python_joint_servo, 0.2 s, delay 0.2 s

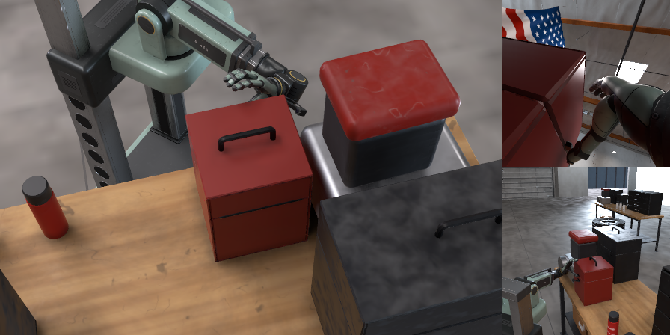R joints 3 78 6 6 -124 -108 92, 406 -226 1174, -29 -96 -3, -1 -3 100, 96, tips 16 -22 117, 21 118 117, 4 118 118, -12 119 114. Torso joints 643. Camera 1028 -1118 2487, -31 48 -82, 86 52 -2
arm.servo_j([0.061, 1.367, 0.006, 0.006, -2.157, -1.878, 1.614])
arm.gripper.move(0.096)
arm.move_thumb(0.016, -0.022, 0.117)
arm.move_index(0.021, 0.118, 0.117)
arm.move_middle(0.004, 0.118, 0.118)
arm.move_ring(-0.012, 0.119, 0.114)
torso.move(0.643)

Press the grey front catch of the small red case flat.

arm.servo_j([-0.031, 1.323, 0.006, 0.006, -2.135, -1.904, 1.648])
arm.move_thumb(0.015, -0.024, 0.116)
arm.move_index(0.022, 0.117, 0.118)
